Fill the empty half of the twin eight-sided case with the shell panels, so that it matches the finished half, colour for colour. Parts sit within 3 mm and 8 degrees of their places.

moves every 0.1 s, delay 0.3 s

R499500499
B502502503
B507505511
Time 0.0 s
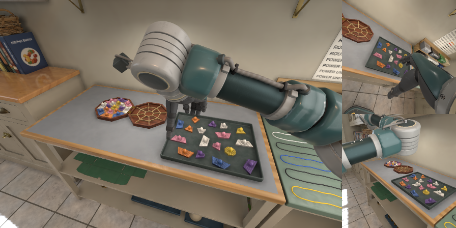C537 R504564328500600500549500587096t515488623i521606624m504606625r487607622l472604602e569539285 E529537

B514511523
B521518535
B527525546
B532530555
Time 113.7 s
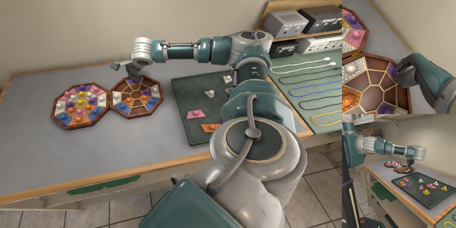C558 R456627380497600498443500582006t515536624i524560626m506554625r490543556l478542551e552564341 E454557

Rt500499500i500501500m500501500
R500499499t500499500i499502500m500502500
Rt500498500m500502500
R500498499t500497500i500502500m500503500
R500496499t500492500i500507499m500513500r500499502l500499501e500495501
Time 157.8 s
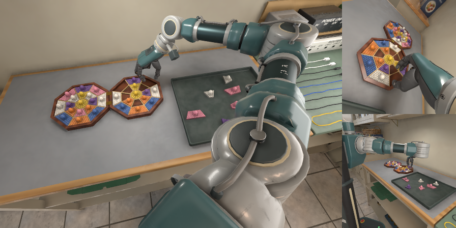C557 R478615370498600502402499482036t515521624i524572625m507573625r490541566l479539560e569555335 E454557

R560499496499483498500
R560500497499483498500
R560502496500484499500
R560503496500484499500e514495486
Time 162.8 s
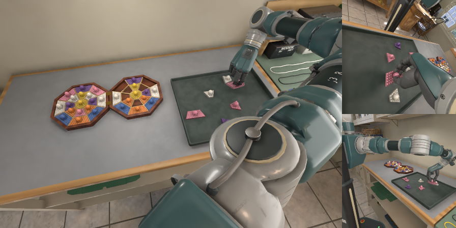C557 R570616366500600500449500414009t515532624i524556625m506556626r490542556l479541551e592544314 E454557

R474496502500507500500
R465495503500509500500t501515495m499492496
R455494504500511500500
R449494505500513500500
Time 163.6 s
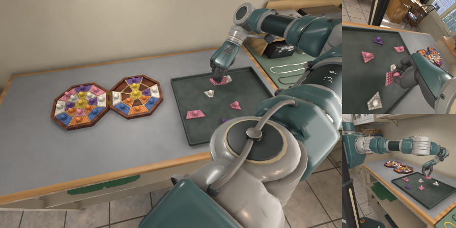C557 R548614369501600500433500426008t515533624i523556625m506555626r490542556l478542551e590545317 E454557

R445497504508514498500t501517495
R445498504509514498500
R446500503510514498500
R446501503511514498500
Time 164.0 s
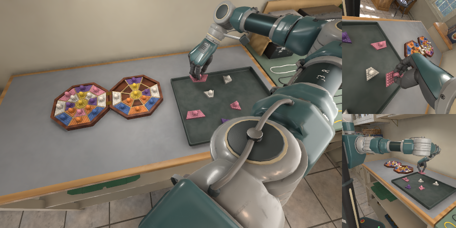C557 R525612371503600505420506441008t515533624i524556625m506555626r490542556l478542551e587547320 E454557

R445503503512514498500
R445504503512514499500
R446504504511513500500
R447505504509513500500e471510521
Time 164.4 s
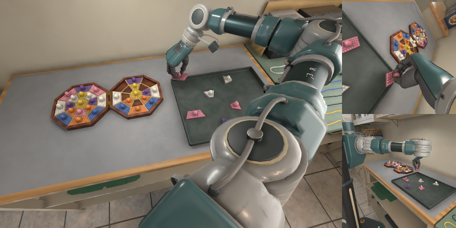C557 R504613374509598518410516459008t515533624i523556625m506555626r490542556l478542551e582549325 E454557

R453505503507511501500e472507518
R462503503506509501500
R474503502504507501500
R481502501502505502500
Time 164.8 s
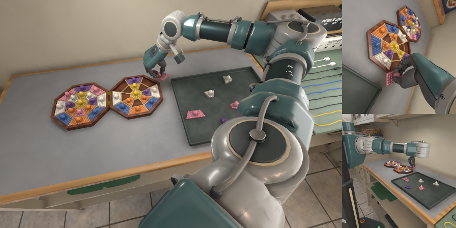C557 R482615376515595528405521479008t515533624i523556625m506556626r490542556l478542551e572554333 E454557

R489501500501503501500
R495500499
hold
hold
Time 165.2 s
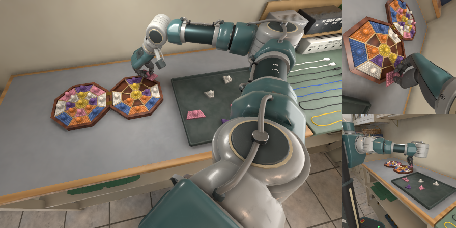C557 R472616378515594531403520488008t515533624i523556625m506556626r490542556l478542551e563556338 E454557

R500499499
hold
R500501499
R500507498501501501500
R500515497
R500518497501501501500
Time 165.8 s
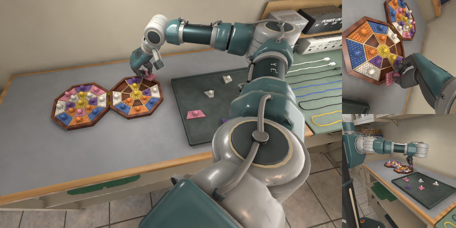C557 R471616378516594531403520489008t515533624i523556625m506556626r490542556l478542551e562556339 E454557

R500516498
R500510499
R500506498
R499503496
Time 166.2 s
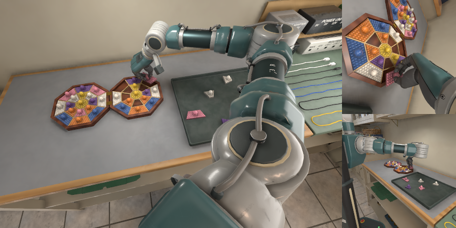C557 R471621377515594532402519490008t515533624i523556625m506556626r490542556l478542551e562558338 E454557

R498501495
R497500495
R497500495499500501500
R499500497494500504500
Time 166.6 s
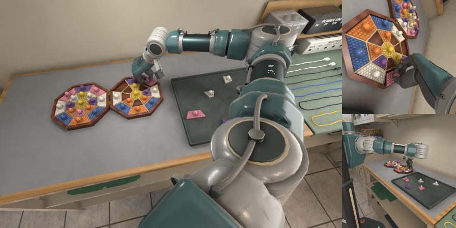C557 R471625377515594532402519491008t515533624i523556625m506556626r490542556l478542551e562558338 E454557

R501500500489500507500
R503502502486500509500
R503502503485500509500
R503503504485500509500
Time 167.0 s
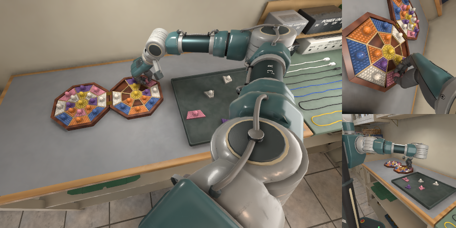C557 R470625376513595529402517490008t514533624i523556625m506555626r490542556l478542551e562559338 E454557

R503503504487499509500
R502502502492499506500
hold
hold
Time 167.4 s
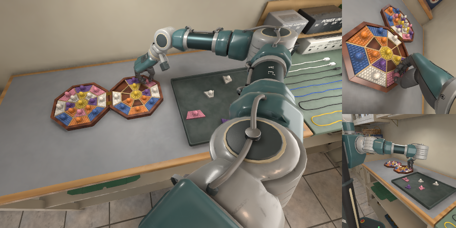C557 R470626377501600509401502488008t514533624i523556625m506555626r490542556l478542551e563560338 E454557

hold
R500500499t501509497i499495498m500496498
R500499499t501500500i500499500m500499500
Rt500499500i500501500m500501500
Rt500499500i500502500m500502500
Rt500498500i500502500m500503500
R500498499t500498500i500503500m500503500
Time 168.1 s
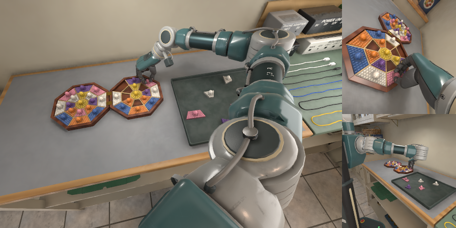C557 R471626378496600502401496488010t515531625i524557626m506556626r490542556l478542551e562561338 E454557

R500496499t500492500i500510500m500511500r500500503l500499503
R500492499t500489500i500514500m500514500r500499503
R500488498t500493500i500511500r500498507l501498506
R502484498r500499504l500499503
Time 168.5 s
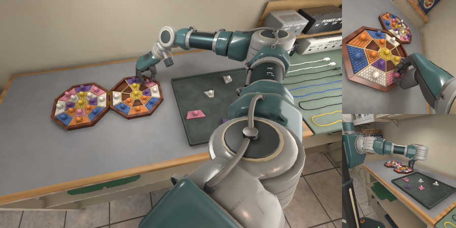C557 R471626377496600502401496488015t515529625i524560626m506559626r490542556l478542551e562561338 E454557

R510482495500497500500r500499503
R519482492500493499500r500500502l500500502
R530485488500488499500
R539489486500485499500r500500502
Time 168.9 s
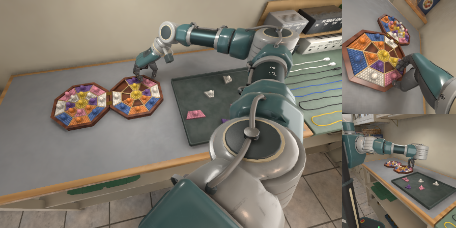C557 R471621377496600502401496488036t515521625i524572626m506573626r490541562l478540556e563560337 E454557

R546492483500483498500r500500502l500500502
R549494482500482498500
R550496481500481498500r500500502l501500501
R551497481499480498500
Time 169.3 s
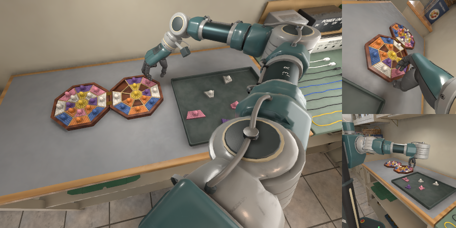C557 R484616373497600502404497471037t515521625i524572626m506573626r490541564l478540558e571556334 E454557

R551498481499480498500
R550499481499481498500
R550500481499481498500e517491484
R551501481499480499500e517494483
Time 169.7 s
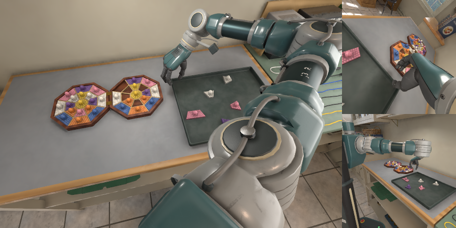C557 R505614366498600501416499446037t515521625i524572626m506573626r490540566l479540559e580550327 E454557

R552503482500480499500e515493483
R552504482500481499500
R551505481500481499500
R551505481500481499500
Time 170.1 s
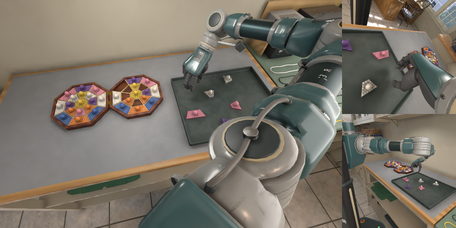C557 R525614359499600500433500426037t515521625i524572626m506573626r490540566l479540559e587546319 E454557

R551506481500480499500
R549506482499481499500
R543506484499483499500
R536505487500486499500
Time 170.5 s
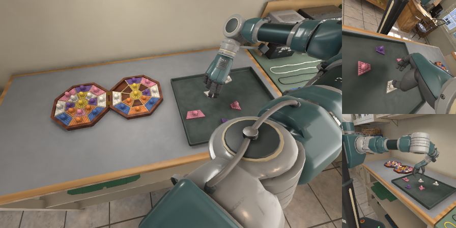C557 R546616352500600501455500411037t515521625i524572626m506573626r490540566l479540559e593541312 E454557

R526504490500490499500
R518503493500493499500
R510502495500496500500
R505501497500498500500
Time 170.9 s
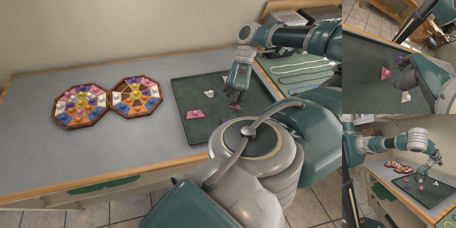C557 R563619346500600500477500403037t515521625i524572626m506573626r490540566l479540559e597537305 E454557

hold
R500499500
hold
hold
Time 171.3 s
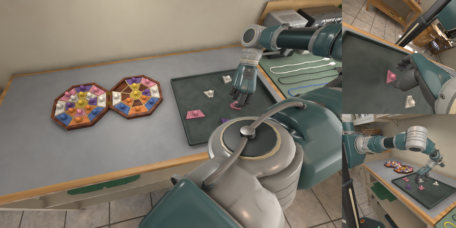C557 R567619344499600500482500402037t515521625i524572626m506573626r490540566l479540559e598536303 E454557

hold
hold
R499500499
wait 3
R499505499t500506500i500494500m501494500
R499511499
R499515499t500506500i500494500m500494500
R499515499t500506500i500494500m500493500
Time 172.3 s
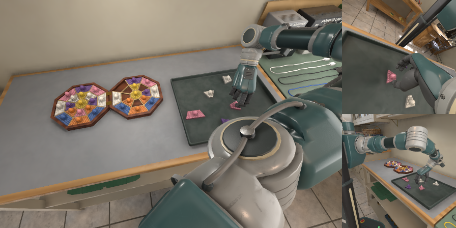C557 R567619344500600500482500402037t515521625i524572626m506573626r490540566l479540559e597536304 E454557

R499511500t500505500i500494500m500494500
R500507499t500505499i500493499m500493499
Rt500505499i500493499m500493499
Rt500505500i500494500m500494500
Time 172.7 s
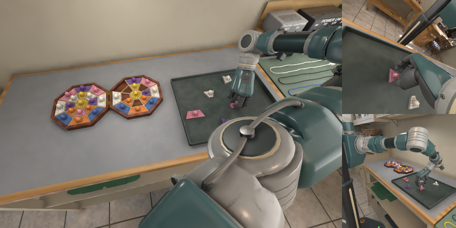C557 R567625344500600500482500402022t515528625i524565626m506565626r490540566l479540559e596537306 E454557

Rt500499500m500499500
Rt501504499i499499500m500498499r500500499
Rt501511496i499497498m499495497r500500497l500500498
R499499500t502516495i499496497m499493496
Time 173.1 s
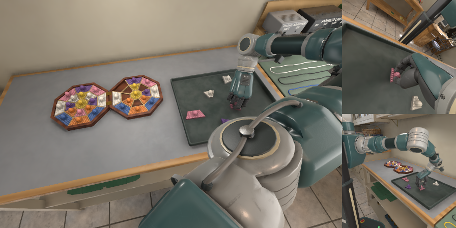C557 R567627344500600500482500402011t515532624i524558626m507558626r490540566l479540559e596537306 E454557

Rt501512496i499496498m500495497r500500497l500500497
R499498499i499494498m500493497r500500497
Rt500511497l501500498
R500498499r500500497l501501498
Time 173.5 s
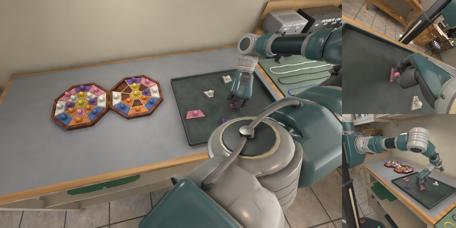C557 R567627344500600500482500402009t515533624i524557625m506558625r490540564l479540558e596537306 E454557

R500496499
R499492499r500500497l500500498
R499487499
R500483499r499501497l500500498
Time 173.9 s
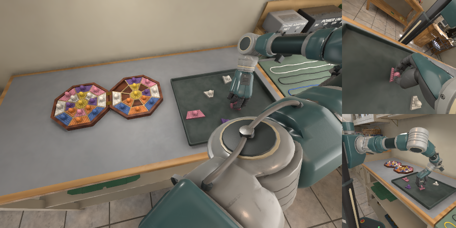C557 R567626344500600500482500402009t515533624i524557625m506557625r491540561l479540555e596537306 E454557

R500482499
R499483499
R499488499m500494498r500501499l500501499
R499493499
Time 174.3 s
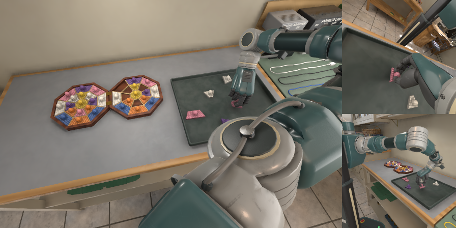C557 R567622344500600500482500402009t515533624i524557625m506557625r490540558l479540553e597536304 E454557

hold
Rr500502499
hold
hold
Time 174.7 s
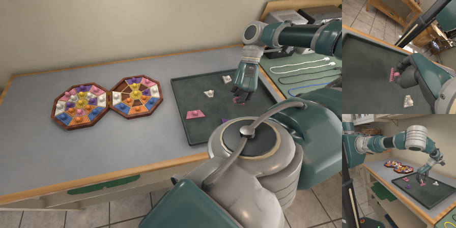C557 R567617344500600500482500402009t515533624i524557625m507558626r490542557l478541552e598535303 E454557

R493499499500502500500
R485498500500506500500
R475496500500509500500
R468495500500512500500
R460495499500515500500
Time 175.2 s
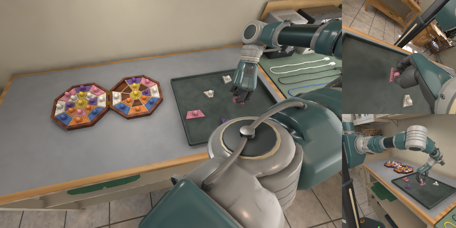C557 R565616344500600500480500402009t515533624i524557625m507558626r490543556l478541551e598535303 E454557

R454495500500518500500
R451495500500519500500
R451494500500520501500t500513496i498494498m499493497
R452495500499519501500t500515495i498493497m499492496
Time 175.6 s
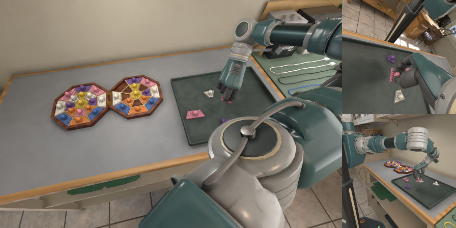C557 R552615345500600500462500407009t515533624i524557625m507558626r490543556l478541551e597536305 E454557

R452496500497519500500t500516495i498492497m499491496
R452497501495519499500
R453498501495519499500
R454499501494518499500
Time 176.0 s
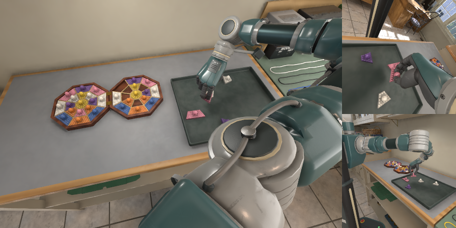C557 R532613345500600499439499421009t515534624i523557625m506557626r490543556l478541551e595539309 E454557

R455499500493517499500
R456500501493517498500
R456501501493518497500
R456501501493518497500
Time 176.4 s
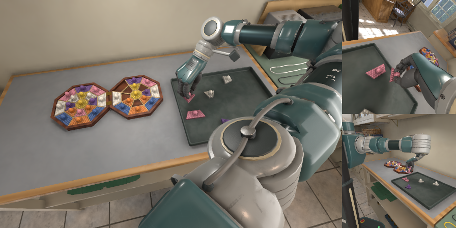C557 R513612345501599490420495440008t515534624i523557625m506557626r490543556l478541551e590543316 E454557

R456502500493517497500
R456503500493517496500
R455503501493517495500
R454503501494518495500
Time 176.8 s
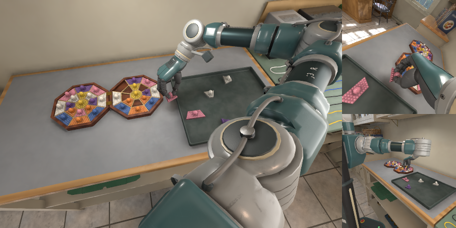C557 R495613346502598479408494462008t515534624i523557625m506557626r490543556l478541551e583549324 E454557

R454504500496518495500
R460504499497516496500
R467503499499513496500e478507512
R476501499500509497500e483503509
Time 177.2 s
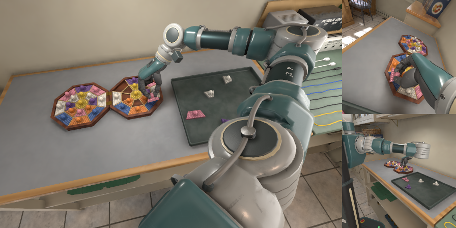C557 R477615346503595469401498486008t515534624i523557625m506557626r490543556l478541551e573555332 E454557

R482500499500506498500e489501506
R490500499500504499500
R495500499
R499500499501501500500
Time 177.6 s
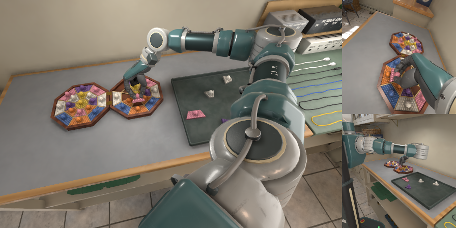C557 R464616346503594467400504502008t515534624i523557625m506557626r490543556l478541551e564559337 E454557

hold
R500500498
hold
hold
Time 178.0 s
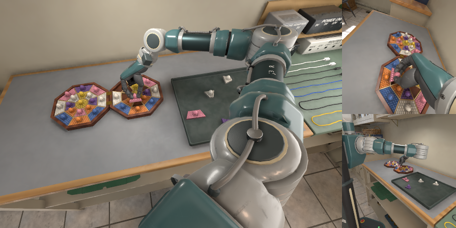C557 R462616347503594467400505505008t515534624i523557625m506557626r490543556l478541551e562559338 E454557

Rt499516495
R501499498
hold
hold
hold
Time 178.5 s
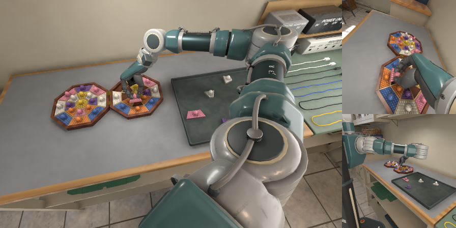C557 R462616346503594467400505505008t514534624i523557625m506557626r490543556l478541551e562559338 E454557

R500506498501500499500
R501514498
R501517498501500499500
R500516499
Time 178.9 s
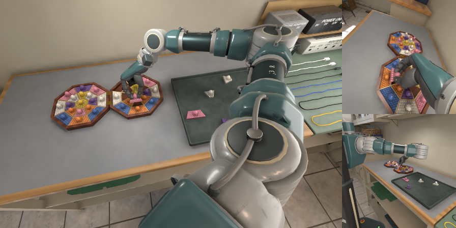C557 R463616346503594467400505505008t514534624i523556625m506558626r490543556l478541551e563559338 E454557

R499511499
R499507500
R499502503
R499501505501500500500
